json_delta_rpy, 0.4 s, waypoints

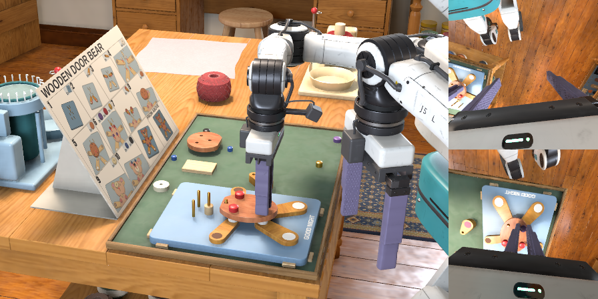R 414 -157 873, 0 0 -100, 44 90 0, 18. L 357 178 1020, 0 0 -100, 0 100 0, 128. Camera 750 1000 1601, -19 -87 -45, -98 21 1

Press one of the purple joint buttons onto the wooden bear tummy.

{"right": {"position": {"x": 0.0, "y": 0.0, "z": -8.5}, "rotation": {"roll": -0.1, "pitch": 0.1, "yaw": -0.1}, "grip": 0.00}, "left": {"position": {"x": 0.1, "y": 0.0, "z": -0.1}}}
